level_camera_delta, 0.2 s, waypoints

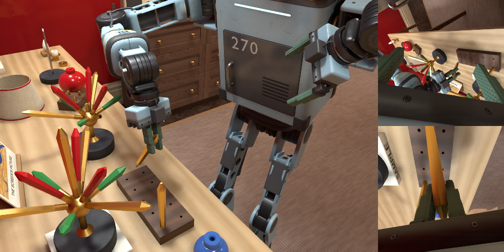R -80 512 669, 14 96 -22, 66 8 75, 17. L 236 296 649, -43 71 55, -6 59 -80, 110. Base. Camera 697, 1 55 83, 100 -2 0

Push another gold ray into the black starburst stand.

R483500531512494513483 L500500500 B500500500
